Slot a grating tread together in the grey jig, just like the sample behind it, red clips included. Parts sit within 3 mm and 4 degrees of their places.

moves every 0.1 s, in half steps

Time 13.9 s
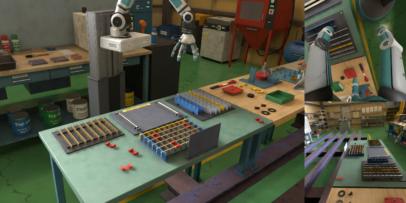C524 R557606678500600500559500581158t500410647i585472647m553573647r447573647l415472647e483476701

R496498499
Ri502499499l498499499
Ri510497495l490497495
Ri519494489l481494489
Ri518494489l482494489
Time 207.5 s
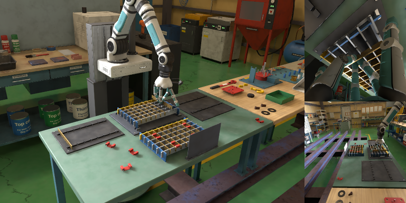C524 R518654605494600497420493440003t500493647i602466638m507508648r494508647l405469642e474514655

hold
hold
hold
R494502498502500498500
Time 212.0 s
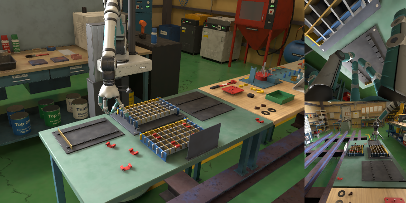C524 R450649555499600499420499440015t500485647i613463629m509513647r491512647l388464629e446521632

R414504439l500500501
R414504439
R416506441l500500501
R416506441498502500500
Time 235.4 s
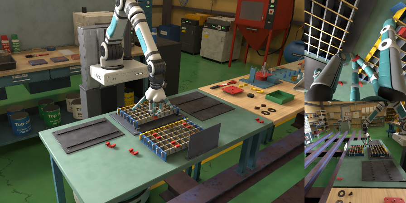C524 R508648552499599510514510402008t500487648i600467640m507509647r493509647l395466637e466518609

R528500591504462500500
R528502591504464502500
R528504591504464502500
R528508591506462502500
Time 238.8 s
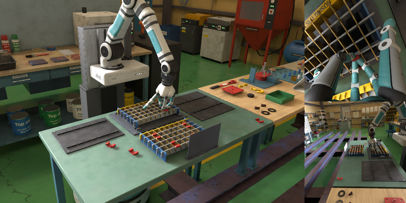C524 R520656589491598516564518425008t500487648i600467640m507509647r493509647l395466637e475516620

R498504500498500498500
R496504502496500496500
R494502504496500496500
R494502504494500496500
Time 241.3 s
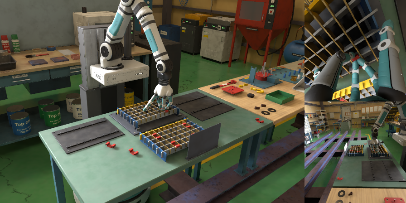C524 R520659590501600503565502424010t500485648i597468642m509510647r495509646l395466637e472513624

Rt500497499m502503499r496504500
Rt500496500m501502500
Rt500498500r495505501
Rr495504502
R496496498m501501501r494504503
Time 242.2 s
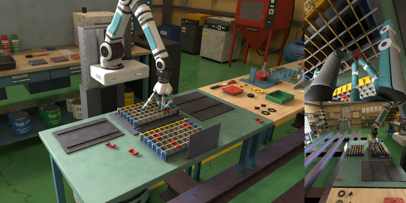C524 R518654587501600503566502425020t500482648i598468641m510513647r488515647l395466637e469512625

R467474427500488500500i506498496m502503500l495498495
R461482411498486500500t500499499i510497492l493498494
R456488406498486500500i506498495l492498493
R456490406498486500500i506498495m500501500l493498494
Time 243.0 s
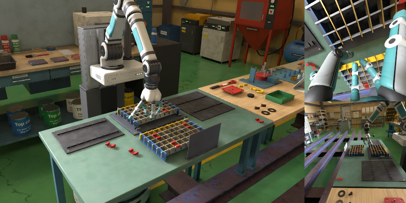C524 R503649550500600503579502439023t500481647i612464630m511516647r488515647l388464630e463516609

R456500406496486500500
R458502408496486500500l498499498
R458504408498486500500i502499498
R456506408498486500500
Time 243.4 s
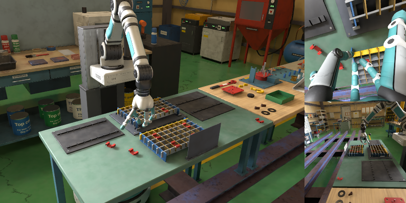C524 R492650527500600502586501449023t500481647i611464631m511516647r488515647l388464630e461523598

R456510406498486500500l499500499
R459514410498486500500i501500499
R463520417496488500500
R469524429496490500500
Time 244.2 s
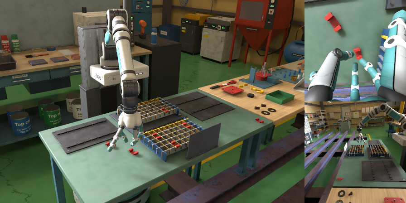C524 R481658500500600500592500461023t500481647i611464631m511516647r488515647l388464630e458538582

R500502502l500500499
hold
Rl499500499
R498498502l498499498
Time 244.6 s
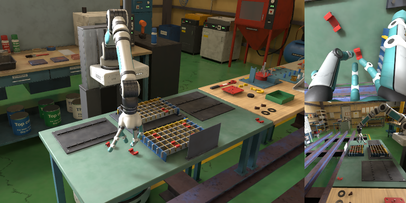C524 R481658500500600500592500460023t500481647i611464631m511516647r488515647l390464632e458538582

Rl498499498
Rl497499497
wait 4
R500498504
hold
hold
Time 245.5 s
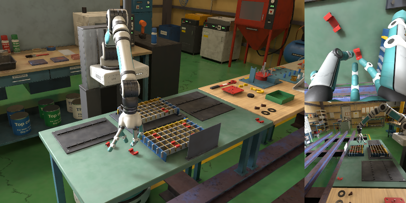C524 R481658501500600500592500460023t500481647i611464631m511516647r488515647l389464631e458538582

R500502502500498500500
R500518502500496500500
R500536502500496500500
R500542500
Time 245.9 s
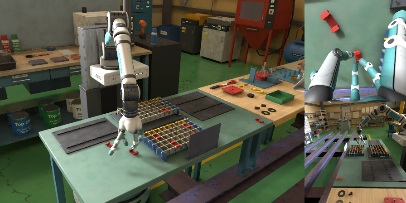C524 R481664501500600500593500463023t500481647i611464631m511516647r488515647l389464631e459540580

R500538500t500502500m499498500r502499500
R498528502t500505500m497496500r503496500
R498518502m497496500r503496500
Rt500505500m497495500r503496500
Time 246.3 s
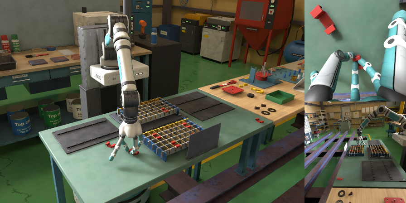C524 R481669501500600500593500463016t500485647i611464631m509513647r490513647l389464631e460544578

R500500502t500505500m497495500r503496500
R500500502500498500500t500500499m499499500r503496500
Rt500500499m500500499r504496500
Rr504495500
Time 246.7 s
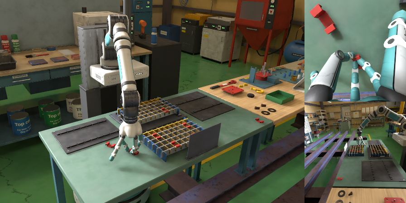C524 R482669500500600500593500463010t500485647i611464631m508511647r494508647l389464631e460544578

Rr505494502
Rt500503498i501500499m498497498r501498498l499500499
Rt500507497i499501501m496496498r501498496l501500501
Ri497501503l503501503
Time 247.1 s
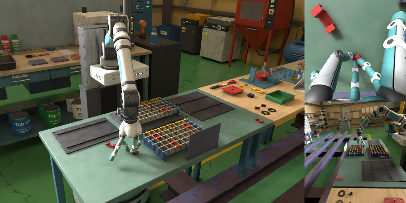C524 R481669500500600500593500463008t500485647i609465632m508510646r495507647l390464632e460544578

Rt500506497i496501503l504501504
Ri497501503m498497498l504501504
R498498502
R498488502t500504498i496501503l502501501
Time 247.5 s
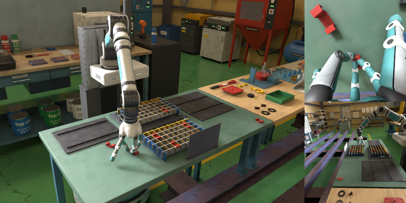C524 R481669500500600500593500463008t500486646i606466635m507510646r494507647l395466636e460544578

R498474502i497501502l502501502
R498460502r503496497l504501503
R500454502i498501502l504501503
R500464502i497501502l501500501
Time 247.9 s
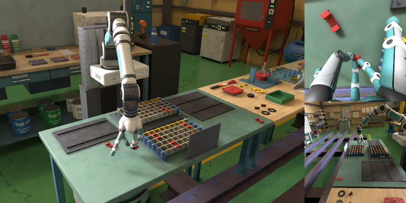C524 R481661501500600500593500463008t500486646i603467638m507510646r494508647l399467639e459540580

R500476502i498501502l501500500
R498488500i500500499l500500499
Ri500500499l499500499
Ri502499498l503501502
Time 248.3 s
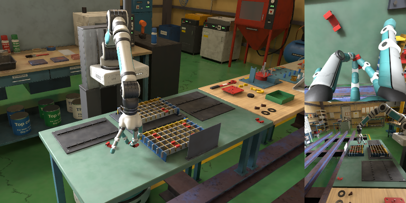C524 R481659500500600500593500463008t500486646i599468641m507510646r494508647l398467638e459539581

hold
R500494504
R500482512500502500500
R503468524500504500500
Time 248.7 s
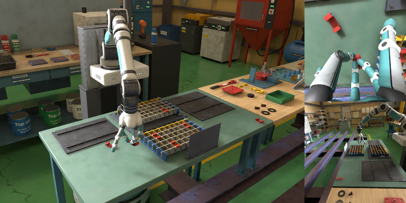C524 R482657502500600500593500462008t500486646i600468640m507510646r494508647l402468641e459537582

R508460552500510502500
R515460579502514504500
R518466597504516506500
R518476601504518506500
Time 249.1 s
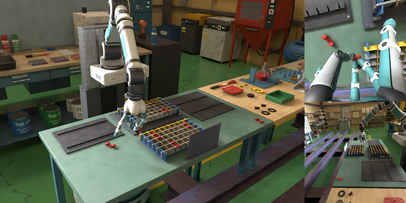C524 R485650520497600502588504453008t500486646i600468640m507510646r494508647l402468641e459526593

R518486603504518504500
R518490603506518504500
R518494603506518504500
R518496603506518504500
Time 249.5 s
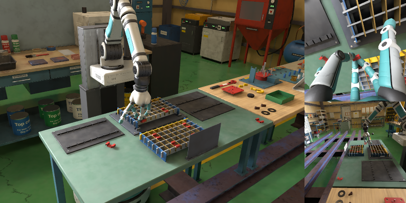C524 R489648542494600505580508441008t500486646i600468640m507510646r494508647l402468641e460518606

R518500603506518504500
R516506603506518504500
R516514597506516504500
R513520586506514504500
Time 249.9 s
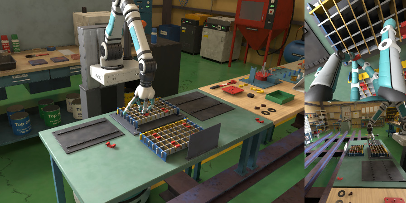C524 R493650564492599510572513431008t500486646i600468640m507510646r494508647l402468641e461513615

R508520556504510502500
R503518526
R498512510
hold
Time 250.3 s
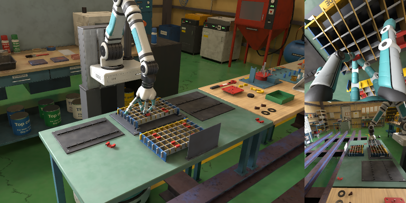C524 R494654570491599511569514429008t500486646i600468640m507510646r494508647l402468641e463513616

R498500500
R498500500
hold
hold
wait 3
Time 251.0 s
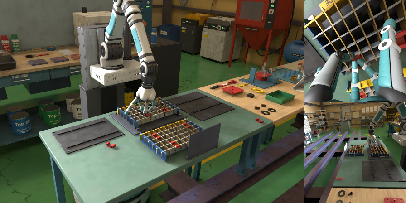C524 R494654570492599511570514429008t500486646i600468640m507510646r494508647l402468641e463513616

R496500498r502496497
hold
hold
hold
hold
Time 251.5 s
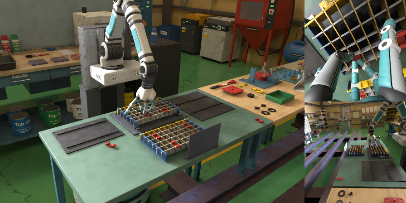C524 R494654570492599511570514429008t500486646i600468640m507510646r494508646l402468641e463513616

R498500500502500500500
R498504500
R498508500
R498506502
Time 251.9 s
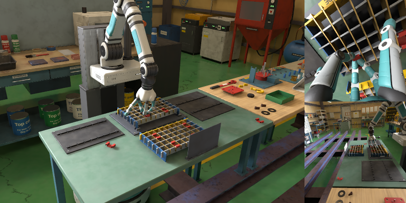C524 R494656569492599512570515430008t500486646i600468640m507510646r494508646l402468641e463514615

R498504500
R498502500500500498500
R498504500498500498500
R496504502496500496500
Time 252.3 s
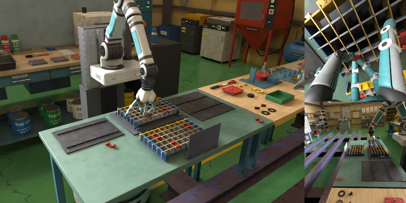C524 R494657569492599511570513430008t500486646i600468640m507510646r494508646l402468641e464514614

R496502504496500496500
R496502504494500496500
R496504504490500492500
R494504504488500490500
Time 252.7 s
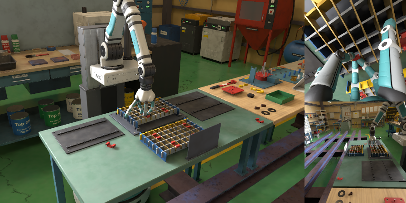C524 R494658570497600505570506429008t500486646i600468640m508510646r495507646l402468641e462513616

R494506502488500490500t500503498r500497499
R496506502492500492500t500503499i505498496m498498499l499500499
R496502500496500496500t500503498l498500499
Rt500504498m497497498r500496499l499500499
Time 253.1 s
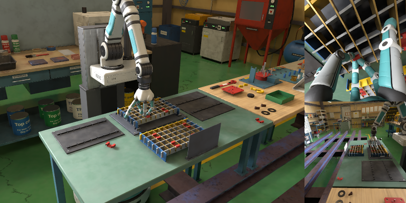C524 R494659570501600500570499429008t500486646i601467639m508510646r495508646l401468640e461512618

Ri504499497
Rr499496499l501500501
R498498500
hold
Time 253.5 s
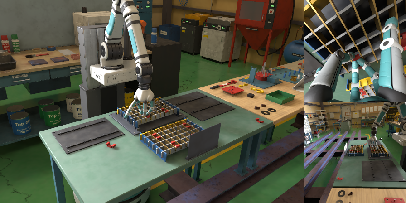C524 R494659570501600500570499429008t500486646i602467638m508510646r495507646l401468640e461512618

hold
Rl499500499
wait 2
Rt501505498i502500499l501500500
hold
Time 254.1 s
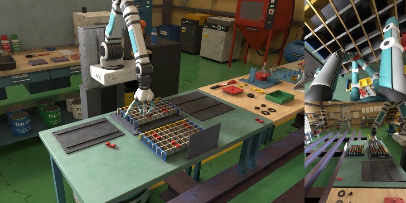C524 R494659570501600500570499429008t500486646i603467638m508510646r495507646l401468640e461512618

Rt500503498i501500499m498498499r499497499
Rt500501500i499500500m499499500r500499500l499500500
R496500500t500499500i499500501m500501500r500501500
Ri498500502m500501500r499501500
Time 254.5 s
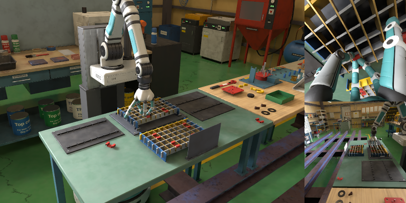C524 R494659570501600500570499429010t500484647i603467637m509511647r495508646l401468640e461512618

Rt500499499i497501502m500501499
Rt500499499i499500500m500501499r498501500
Rt500498500m501501500r497502501
Rt500499500
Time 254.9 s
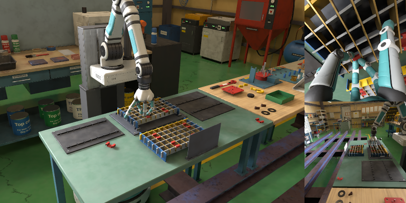C524 R494659570501600500570499429012t500483646i598468641m510512646r495509646l401468640e461512618

R496496500t500501500
R496486500r496502501
R494474494
R483466479500498500500i506498496l499500499
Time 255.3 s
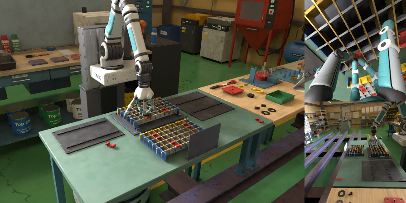C524 R493655569501600500570499429014t500484646i598468641m510512647r492510647l401468640e459511620

R468466459500496500500t500499500i508497494m500502500r497504500l493498495
R454474440500494500500t500497501i506498495m501504500r497505500l490497492
R445482426500490500500i509497493l490496492
R441488420500490502500l493497494
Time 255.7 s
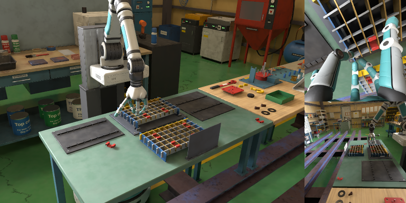C524 R484650557502600500574499433020t500482647i603466638m511515647r489514646l392465634e455511617

R441492420500490502500t500499500m501501500l495498496
R441496420498490500500
R441498420498490500500i504499497
R441502420498490502500i504499496
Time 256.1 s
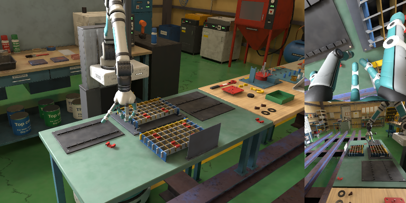C524 R470649537501600500579499439022t500481647i609464632m511516647r489515647l388463630e451514608

R441506420498492502500i504499496l499500499
R441510422498492502500
R443514424500490502500
R449522432500492500500
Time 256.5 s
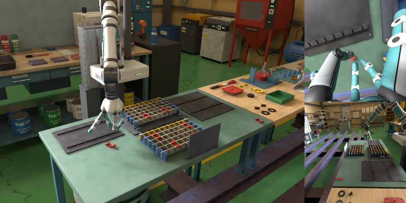C524 R458652520500600501584500445022t500481647i613463629m511516647r489515647l389464631e448521597

R458530444498494500500l498499498
R475526467
R490518488498498502500
R498508500l499500499
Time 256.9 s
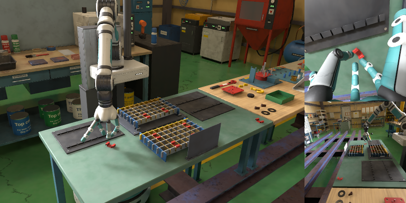C524 R453658513500600500585500447022t500481647i613463629m511516647r489515647l387463629e445527589

R500504502
R500502502
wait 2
Rl498499498
hold
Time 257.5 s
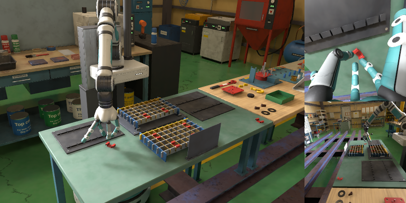C524 R453659513500600500585500447022t500481647i613463629m511516647r489515647l389464631e446528589

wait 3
R500498502
hold
R500498504
hold
R500498502
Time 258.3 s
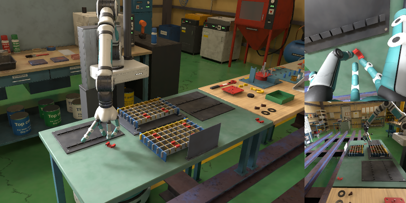C524 R453659513500600500585500447022t500481647i613463629m511516647r489515647l387463629e446528589

hold
R500512502500494500500
R500530502500486500500
R500540500500486498500
